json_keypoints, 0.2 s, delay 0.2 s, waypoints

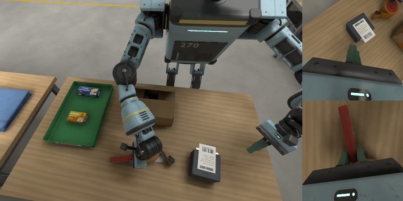R 645 -312 779, 7 -45 -89, -99 -17 1, 22. L 605 174 945, 32 -51 -80, -84 -54 1, 0. Base. Camera 768 -197 1520, -53 -5 -84, -8 100 -1
{"right": {"points": [636.2, -257.7, 886.0, 665.3, -308.7, 779.3, 624.0, -315.6, 779.6]}, "left": {"points": [567.1, 235.3, 1040.9, 596.8, 168.9, 944.9, 613.6, 179.6, 944.8]}, "base": [0.0, 0.0, 0.000]}

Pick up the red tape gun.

{"right": {"points": [635.2, -256.6, 954.0, 654.3, -309.7, 847.7, 634.7, -313.2, 847.7]}, "left": {"points": [567.6, 234.3, 1042.2, 596.7, 168.3, 945.8, 613.5, 179.1, 945.6]}, "base": [-0.3, -0.2, 0.000]}
